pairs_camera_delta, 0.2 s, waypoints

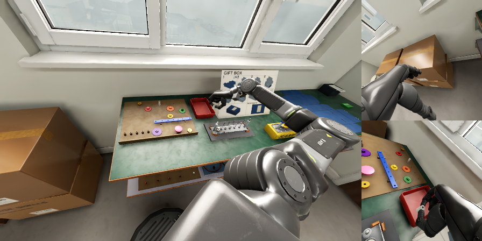R 198 -82 725, -20 65 73, -74 -59 33, 1, tips 17 35 106, 19 56 108, 7 45 63, -10 43 56, -22 41 51. L -476 167 204, -10 68 73, 71 56 -42, 96, tips 15 12 123, 21 -106 124, 4 -106 125, -13 -107 122, -28 -104 102. Base. Head -46 41. Camera 559, 10 -68 -73

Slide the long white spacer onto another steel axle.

R: position x=+50 y=+14 z=-21 rotation rx=-0.4 ry=-0.8 rz=-0.7 grip=-1 thumb thumb_x=+1 thumb_y=+6 thumb_z=-2 index index_x=+1 index_y=-6 index_z=-3 middle middle_x=+0 middle_y=+0 middle_z=+0 ring ring_x=+0 ring_y=+0 ring_z=+0 little little_x=+0 little_y=+0 little_z=+0 | L: position x=+0 y=+0 z=+0 | base forward=+0 left=+0 turn_left=+0.0
